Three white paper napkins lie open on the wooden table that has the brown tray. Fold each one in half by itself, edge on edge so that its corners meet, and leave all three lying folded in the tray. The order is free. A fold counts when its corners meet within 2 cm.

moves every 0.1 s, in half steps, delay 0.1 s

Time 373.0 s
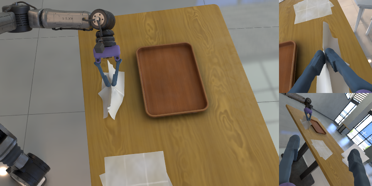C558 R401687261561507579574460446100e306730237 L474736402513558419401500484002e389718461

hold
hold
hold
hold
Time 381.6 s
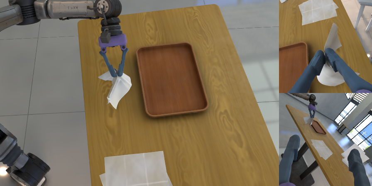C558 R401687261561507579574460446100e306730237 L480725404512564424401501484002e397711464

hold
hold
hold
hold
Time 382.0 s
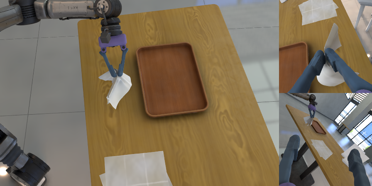C558 R401687261561507579574460446100e306730237 L480725404512564424401501484002e397711464

hold
hold
hold
hold
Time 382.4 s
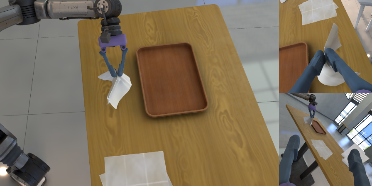C558 R401687261561507579574460446100e306730237 L480725404512564424401501484002e397711464

hold
hold
hold
hold
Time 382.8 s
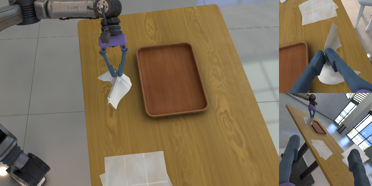C558 R401687261561507579574460446100e306730237 L480725404512564424401501484002e397711464

hold
hold
hold
hold
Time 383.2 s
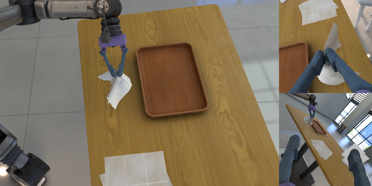C558 R401687261561507579574460446100e306730237 L480725404512564424401501484002e397711464

hold
hold
hold
hold
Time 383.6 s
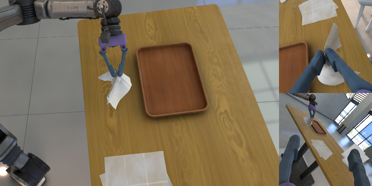C558 R401687261561507579574460446100e306730237 L480725404512564424401501484002e397711464

hold
hold
hold
hold
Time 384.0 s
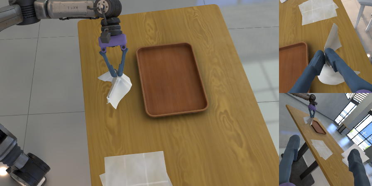C558 R401687261561507579574460446100e306730237 L480725404512564424401501484002e397711464

hold
hold
hold
hold
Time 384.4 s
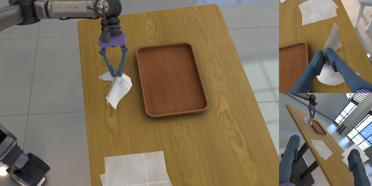C558 R401687261561507579574460446100e306730237 L480725404512564424401501484002e397711464

hold
hold
hold
hold
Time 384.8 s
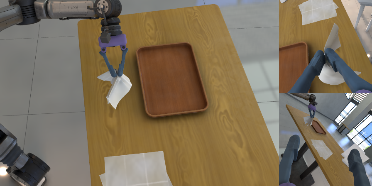C558 R401687261561507579574460446100e306730237 L480725404512564424401501484002e397711464

hold
hold
hold
hold
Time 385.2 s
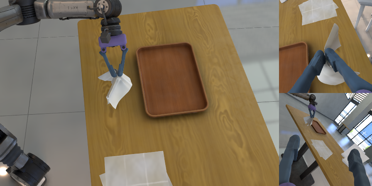C558 R401687261561507579574460446100e306730237 L480725404512564424401501484002e397711464

hold
hold
hold
hold
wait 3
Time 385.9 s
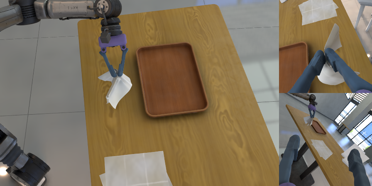C558 R401687261561507579574460446100e306730237 L480725404512564424401501484002e397711464

hold
hold
hold
hold
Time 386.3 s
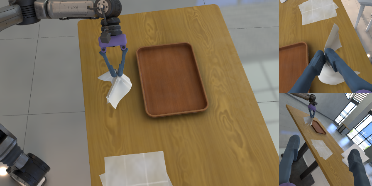C558 R401687261561507579574460446100e306730237 L480725404512564424401501484002e397711464

hold
hold
hold
hold
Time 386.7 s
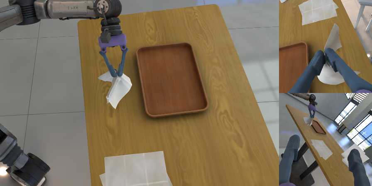C558 R401687261561507579574460446100e306730237 L480725404512564424401501484002e397711464

hold
hold
hold
hold
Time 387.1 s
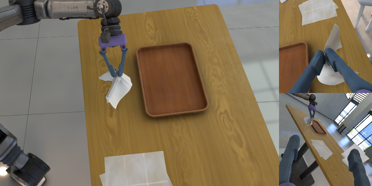C558 R401687261561507579574460446100e306730237 L480725404512564424401501484002e397711464

hold
hold
hold
hold
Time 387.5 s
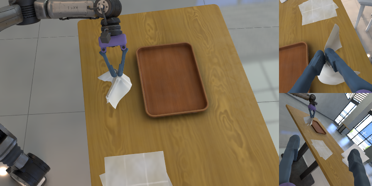C558 R401687261561507579574460446100e306730237 L480725404512564424401501484002e397711464

hold
hold
hold
hold
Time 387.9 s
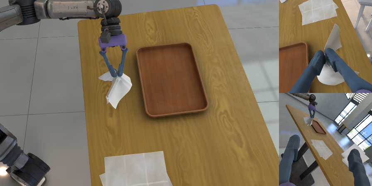C558 R401687261561507579574460446100e306730237 L480725404512564424401501484002e397711464

hold
hold
hold
hold
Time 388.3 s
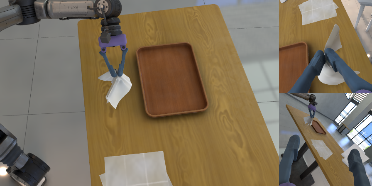C558 R401687261561507579574460446100e306730237 L480725404512564424401501484002e397711464

hold
hold
hold
hold
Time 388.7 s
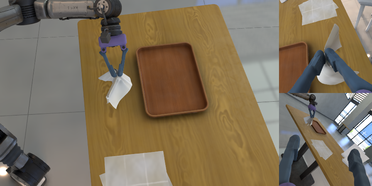C558 R401687261561507579574460446100e306730237 L480725404512564424401501484002e397711464

hold
hold
hold
hold
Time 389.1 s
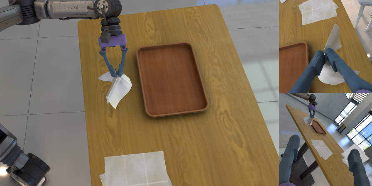C558 R401687261561507579574460446100e306730237 L480725404512564424401501484002e397711464

hold
hold
hold
hold
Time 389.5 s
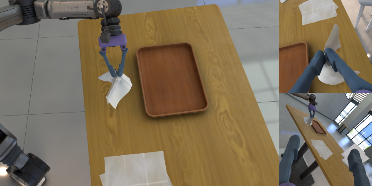C558 R401687261561507579574460446100e306730237 L480725404512564424401501484002e397711464

hold
hold
hold
hold
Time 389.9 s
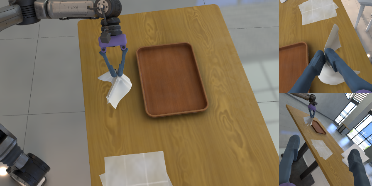C558 R401687261561507579574460446100e306730237 L480725404512564424401501484002e397711464

hold
hold
hold
hold
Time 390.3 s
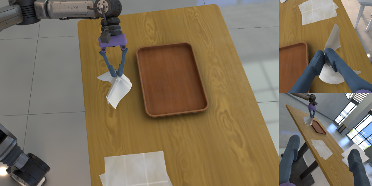C558 R401687261561507579574460446100e306730237 L480725404512564424401501484002e397711464

hold
hold
hold
L504504496500508500500
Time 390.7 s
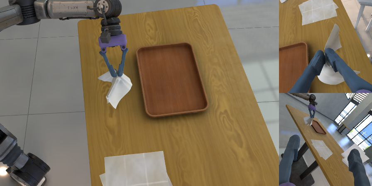C558 R401687261561507579574460446100e306730237 L480725404512564424401501484002e397711464

L508510489500518500500
L513514482501526502500
L514516479500530500500
L516516483500532500500
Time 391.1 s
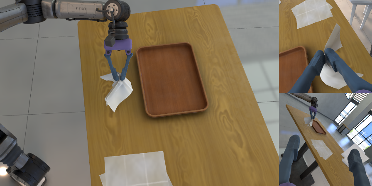C558 R401687261561507579574460446100e306730237 L482728401498564423400500503002e407707463

L519514488500530500500
L522514496500520500500
L527514500500510500500
L533514508
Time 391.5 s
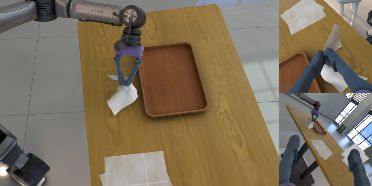C558 R401687261561507579574460446100e306730237 L487731399485564424402500519002e418701461

L538514514
L538514517502496499500
L538512517502492499500
L539510516499488498500
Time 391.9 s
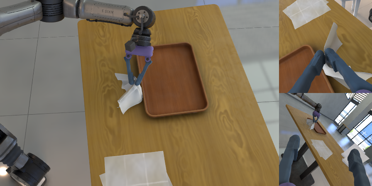C558 R401687261561507579574460446100e306730237 L495734403487564424401500517002e423699458

L540510518499484498500
L540510518500484500500
L540508518500484500500
L538508517502484499500
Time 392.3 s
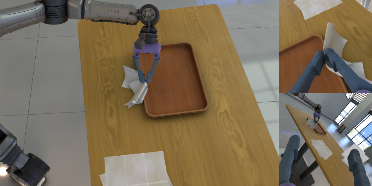C558 R401687261561507579574460446100e306730237 L503736406495564423400500507002e426699456

L532506515502486499500
L518504509500492500500
L506502504500496500500
hold
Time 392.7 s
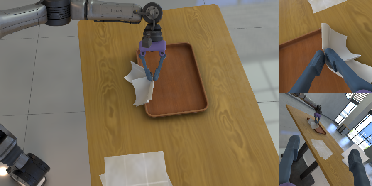C558 R401687261561507579574460446100e306730237 L509737409501564423400500499002e428699454

hold
hold
hold
hold
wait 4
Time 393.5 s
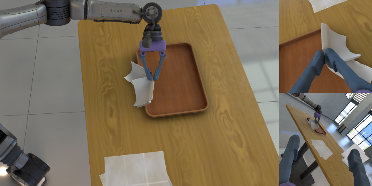C558 R401687261561507579574460446100e306730237 L509737409502564423400500498002e428699454

hold
hold
hold
hold
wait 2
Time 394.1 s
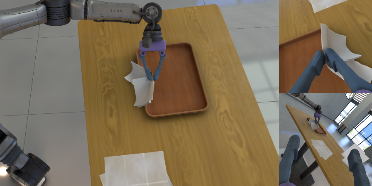C558 R401687261561507579574460446100e306730237 L509737409502564423400500498002e428699454

hold
hold
hold
hold
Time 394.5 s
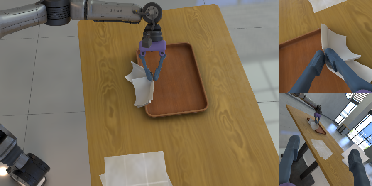C558 R401687261561507579574460446100e306730237 L509737409502564423400500498002e428699454

hold
hold
hold
hold
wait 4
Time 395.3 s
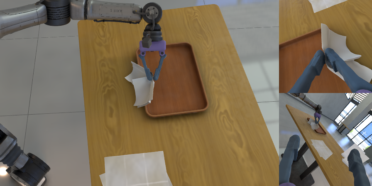C558 R401687261561507579574460446100e306730237 L509737409502564423400500498002e428699454

hold
hold
hold
hold
